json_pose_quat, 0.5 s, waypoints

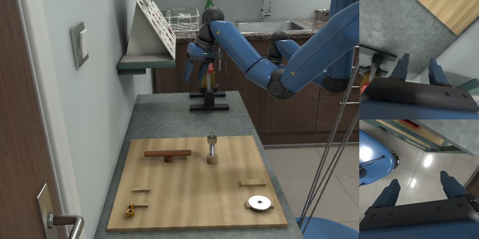R 307 -412 851, 15 1 -99, 72 -69 11, 94. L 585 -48 1012, 33 -8 -94, 79 56 23, 46. Base. Camera 364 1203 1408, 20 -89 -40, -98 -20 -4
{"right": {"position": [0.307, -0.412, 0.851], "rotation": [0.026, 0.916, 0.394, 0.073], "gripper": 0.094}, "left": {"position": [0.585, -0.048, 1.012], "rotation": [0.169, 0.465, 0.868, 0.043], "gripper": 0.046}, "base": [0.000, 0.000, 0.000]}

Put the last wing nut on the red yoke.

{"left": {"position": [0.599, 0.080, 0.997], "rotation": [0.186, 0.190, 0.964, 0.002], "gripper": 0.042}}
